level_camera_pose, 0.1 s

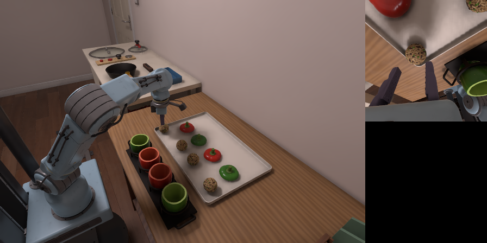R -90 508 694, 0 100 -1, 7 -1 -100, 49. Camera 587, 0 59 81, 100 0 0
R478627424500600499507499400049

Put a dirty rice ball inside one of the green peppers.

R478630424500600500507500400049
